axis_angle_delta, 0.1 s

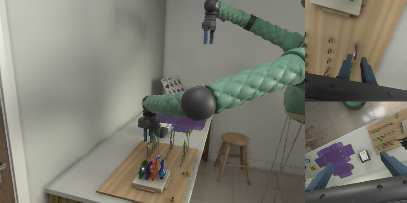R 634 -108 663, 0 0 -100, 0 100 0, 110. L 796 314 135, 1 1 -100, 98 19 1, 22. Camera 199 1366 688, 46 -85 -26, -87 -49 3

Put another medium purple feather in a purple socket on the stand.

right position: -0.1 0.0 0.0; rotation: 0.55 -0.78 -0.30 0.1
left position: 0.0 -0.2 -1.3; rotation: 0.80 -0.40 0.45 0.2
